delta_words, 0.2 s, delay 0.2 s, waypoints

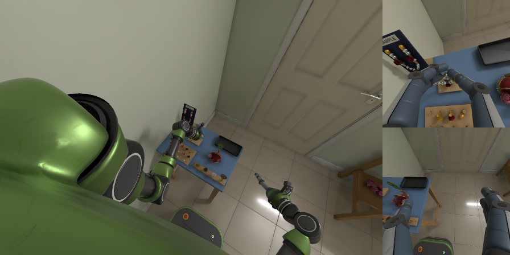R 392 749 192, 31 64 70, 91 0 -41, 126, tips 0 -75 146, 12 74 147, -12 74 147. L 56 861 563, 28 71 65, 68 33 -65, 2, tips 0 10 145, 12 -4 146, -12 -14 147. Base. Head 32 56. Camera 1024, 0 83 56, 100 0 0

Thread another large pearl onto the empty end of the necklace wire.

R near 1 tipaway 0i500500500m500500500 L down 6 tipaway 0 close 2t500499499i500499500m500503499 B500500500 E495500
